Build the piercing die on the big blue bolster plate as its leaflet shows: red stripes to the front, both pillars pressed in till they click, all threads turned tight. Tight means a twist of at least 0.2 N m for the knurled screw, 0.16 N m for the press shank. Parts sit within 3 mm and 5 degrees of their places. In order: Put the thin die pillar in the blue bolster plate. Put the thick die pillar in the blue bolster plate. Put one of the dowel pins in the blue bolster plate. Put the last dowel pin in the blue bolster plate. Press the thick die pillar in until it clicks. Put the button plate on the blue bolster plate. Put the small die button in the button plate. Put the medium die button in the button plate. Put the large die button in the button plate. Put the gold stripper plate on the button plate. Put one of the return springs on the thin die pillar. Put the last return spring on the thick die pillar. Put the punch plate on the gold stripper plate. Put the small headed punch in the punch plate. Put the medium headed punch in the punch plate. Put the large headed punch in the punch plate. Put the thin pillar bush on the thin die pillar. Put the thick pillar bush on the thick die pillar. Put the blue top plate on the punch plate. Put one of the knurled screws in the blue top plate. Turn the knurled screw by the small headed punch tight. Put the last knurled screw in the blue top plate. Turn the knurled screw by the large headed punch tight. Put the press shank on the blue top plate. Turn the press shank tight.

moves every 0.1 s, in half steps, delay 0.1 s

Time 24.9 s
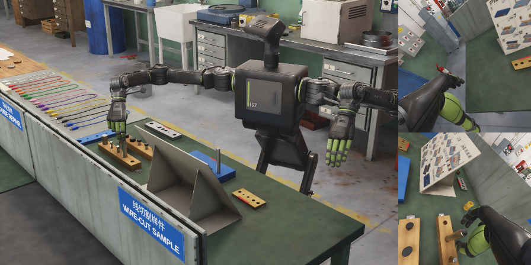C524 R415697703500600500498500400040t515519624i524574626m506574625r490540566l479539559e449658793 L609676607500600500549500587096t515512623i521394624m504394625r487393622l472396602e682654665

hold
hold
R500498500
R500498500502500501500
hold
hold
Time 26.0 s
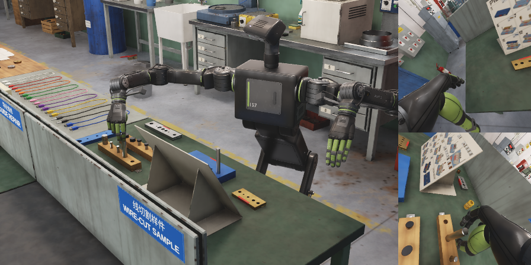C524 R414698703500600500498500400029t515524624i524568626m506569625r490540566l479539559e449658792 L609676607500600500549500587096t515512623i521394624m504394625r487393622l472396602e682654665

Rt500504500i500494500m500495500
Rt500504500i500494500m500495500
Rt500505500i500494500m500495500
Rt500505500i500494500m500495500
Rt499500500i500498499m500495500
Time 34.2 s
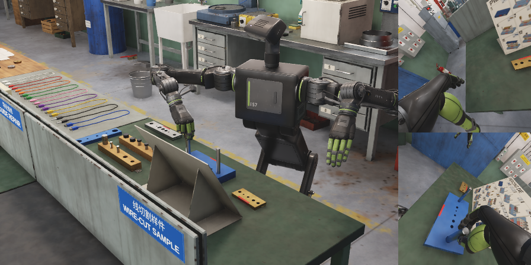C524 R483698698504600498549497413012t515530624i525558626m505557624r489543556l478542551e449658792 L609676607500600500549500587096t515512623i521394624m504394625r487393622l472396602e683654665

Rt500491500i500512499m500512500r500499502l500499501
Rt500490500i499514499m500511501r500500504l501497503
Rt500496500i499509500r500499503l500499504
R502498501t500501500i499502500m501503501r500498506l501499503
R502486501t500504500i500498500m501500500l501499505
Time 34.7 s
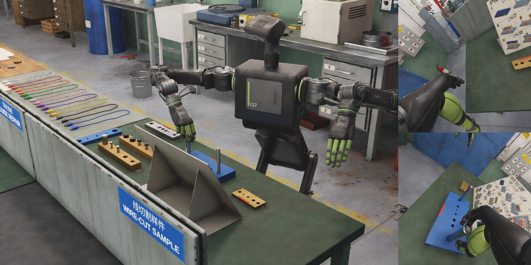C524 R483699698504600499549497413034t515521624i524572625m506569625r490542560l478540554e449658792 L609676607500600500549500587096t515512623i521394624m504394625r487393622l472396602e683654665

R500462500r500499505
R489446503500506500500r500500502l500500504
R469442509500516500500i500499500r500500502l500500502
R445458515500526500500
R430484518500532500500
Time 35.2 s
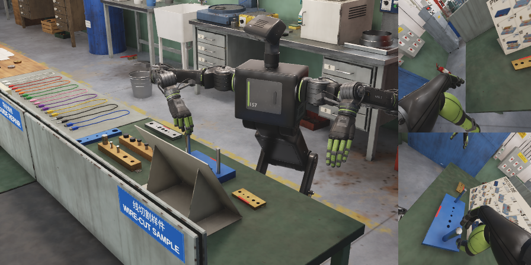C524 R478688699503600498541497409030t516524624i524570625m506569625r490540566l478539559e450656794 L609676607500600500549500587096t515512623i521394624m504394625r487393622l472396602e683654665

R421504518502536501500
R419514517502538501500
R419520517501536503500
R418522519501536503500
R421522518499538502500
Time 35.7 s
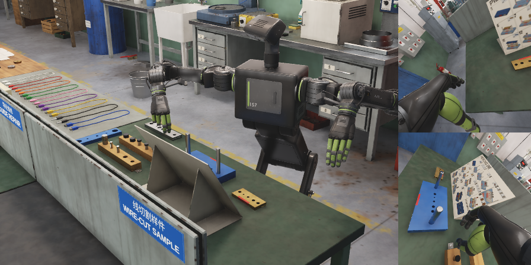C524 R456691704502600499509498400030t515524624i524569625m506569625r490540566l478539560e454656804 L609676607500600500549500587096t515512623i521394624m504394625r487393622l472396602e683654665

R421522518499538502500
R418524519502536501500
R419524517502536501500
R419524517502536501500
R421522518501536503500
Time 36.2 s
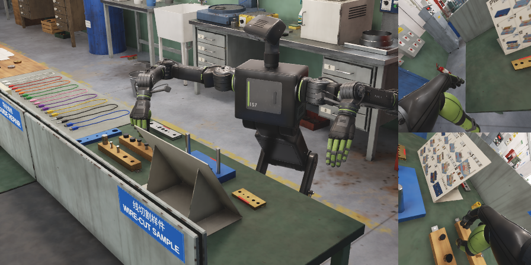C524 R436697709501600499477499403030t515524624i524569625m506569625r490540566l478539560e455655807 L609676607500600500549500587096t515512623i521394624m504394625r487393622l472396602e683654665

R421524518501538503500
R421524518502538501500
R426522516500534500500
R435518514499530502500
R450514510501524503500
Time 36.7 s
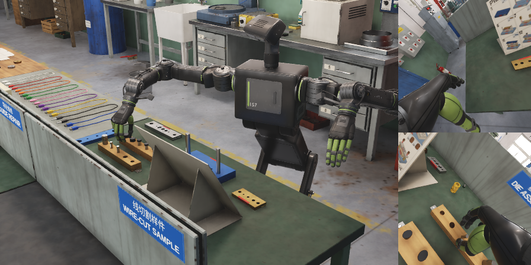C524 R414704713501600499445500416030t515524624i524569625m506569625r490540566l478539560e454656806 L609676607500600500549500587096t515512623i521394624m504394625r487393622l472396602e683654665

R467508508502516501500
R482502504502508501500
R493500501
hold
hold
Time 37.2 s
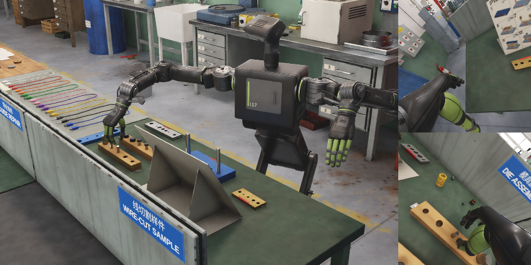C524 R405707715500600500435500424030t515524624i524569625m506569625r490540566l478539560e453657803 L609676607500600500549500587096t515512623i521394624m504394625r487393622l472396602e683654665

hold
hold
hold
R503496499
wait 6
R502508501498502499500
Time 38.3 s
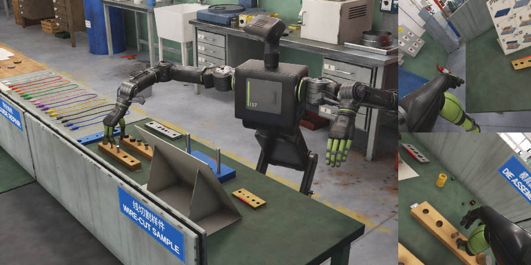C524 R406707715500600500435500424030t515524624i524569625m506569625r490540566l478539560e453657803 L609676607500600500549500587096t515512623i521394624m504394625r487393622l472396602e683654665

R503520499
R503528499499500502500
R502528501
R502522501
R502514501
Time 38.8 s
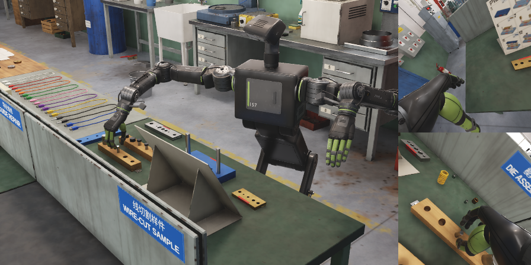C524 R406713715500600499434499425030t515524624i524569625m506569625r490540566l478539560e453657803 L609676607500600500549500587096t515512623i521394624m504394625r487393622l472396602e683654665

hold
R500500500
R500498500
hold
Rt500504500i500496500m500495500
hold
Ri500495500m500495500
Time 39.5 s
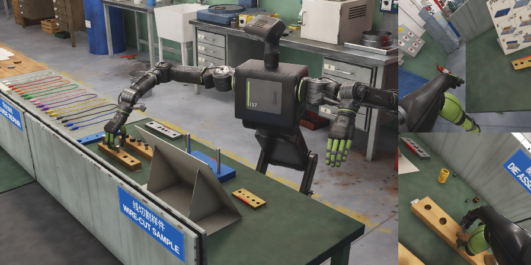C524 R406714715500600499434499425025t516526624i524567625m506567625r490540566l478539560e453657803 L609676607500600500549500587096t515512623i521394624m504394625r487393622l472396602e683654665

Rt499503500i500495500m500495500
Rt499503500i500495500m500495500
Rt500504500i500495500m500495500
Rt500504500i500495500m500495500
Rt500504500i500495500m500495500
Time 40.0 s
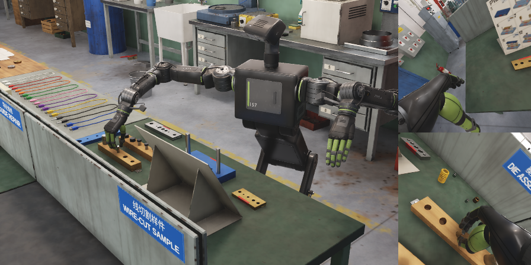C524 R406714715500600499434499425013t515532624i524560625m506559625r490540566l478539560e453657803 L609676607500600500549500587096t515512623i521394624m504394625r487393622l472396602e683654665

Rt500504500i500495500m500495500
Rt500504500i500495500m500495500
Rt500499500i499494500m500499500
Rt500504499i499498499m500498499
Rt501509497i499498498m499497497r500500498l501501498
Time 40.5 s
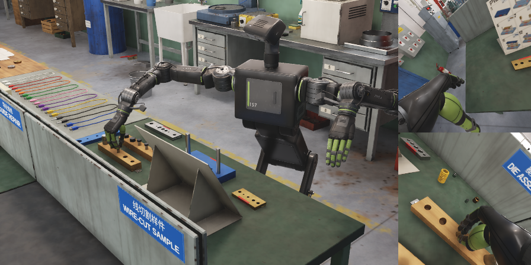C524 R406714715500600499434499425005t515534625i524554626m507554626r490540566l478539560e453657803 L609676607500600500549500587096t515512623i521394624m504394625r487393622l472396602e683654665

Rt501510497r500500497
Ri499497499m500496499l501501497
Ri499495499m500496499r500500497
Rr500500497l501500498
Rr500500497l500500498
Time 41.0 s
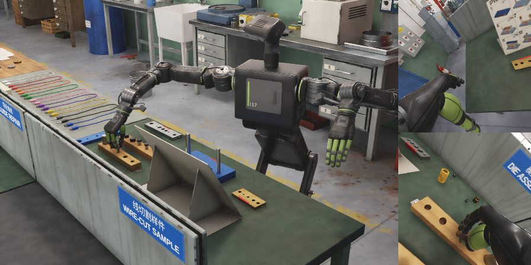C524 R406714715500600499434499425003t515536624i524555626m506554625r490540562l479540556e453657803 L609676607500600500549500587096t515512623i521394624m504394625r487393622l472396602e683654665

hold
R502496501t500507498i498495498r500501497l500500498
R502482501
R502468501r500501497l500501498
R502454501
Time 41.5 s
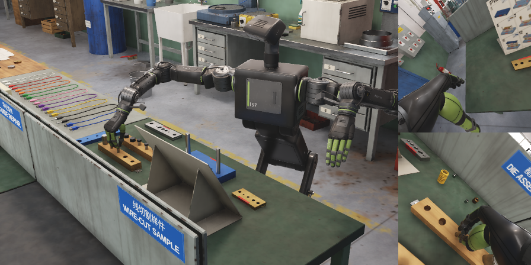C524 R406711715500600499434499425003t515536624i524554626m506554625r490541558l478540553e453657804 L609676607500600500549500587096t515512623i521394624m504394625r487393622l472396602e683654665

R505446498
R522452491r500501499l500501499
R546462481
R572472469
R590480461
